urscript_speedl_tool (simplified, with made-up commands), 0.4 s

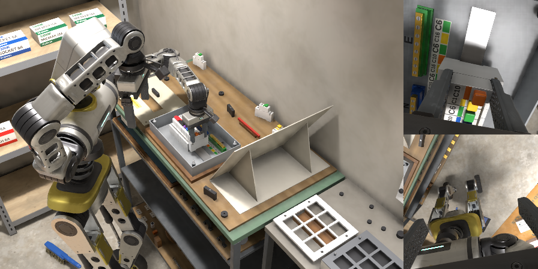R -185 748 969, 0 100 0, -19 0 -98, 110. L -43 1185 1356, 0 100 1, -84 0 -55, 44. Base. Camera 1281, -2 66 76, 100 3 0

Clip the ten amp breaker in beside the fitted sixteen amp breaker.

right: speedl(in_tool([0.000, 0.000, 0.000, 0.00, 0.00, 0.00]), a=5)
right: rq_move(0)
left: speedl(in_tool([-0.005, 0.000, 0.010, -0.01, 0.01, 0.00]), a=5)
left: rq_move(176)
set_base([0.000, 0.000, 0.000])
